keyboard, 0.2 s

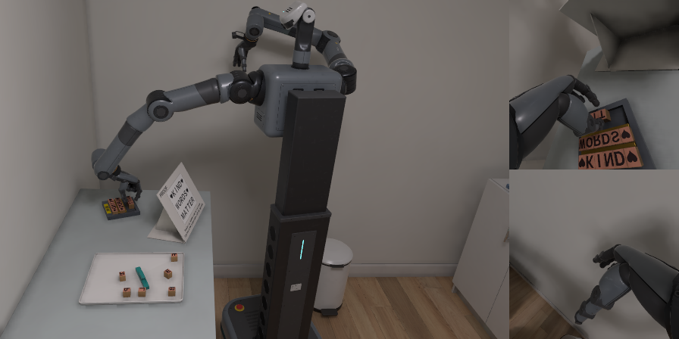R -30 409 1980, 0 100 0, -32 0 95, 96, tips 17 -13 122, 29 106 123, 6 107 125, -18 107 121. L -445 909 1572, 1 100 -1, -75 0 -67, 14, tips 17 -26 123, 25 -67 124, 6 -45 64, -14 -42 57. Base. Camera 959, 4 42 91, 100 -8 0

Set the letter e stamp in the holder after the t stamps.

L> d1 r21 s21 q5 index 0 0 1 middle 0 2 5 ring 0 0 3
